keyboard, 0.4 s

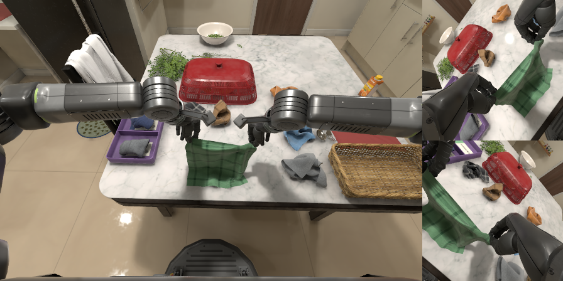R 141 491 347, 3 98 -20, -17 20 96, 0, tips 13 50 120, 20 59 126, 4 53 124, -13 50 122, -28 52 109. L -67 466 346, -8 98 -19, -37 -21 -91, 0, tips 14 -51 120, 25 -53 125, 3 -55 125, -13 -49 122, -28 -51 109. Base. Head 0 52. Camera 642, 0 80 60, 100 0 0

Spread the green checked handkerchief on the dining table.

R> f6 w5 L> f6 w5
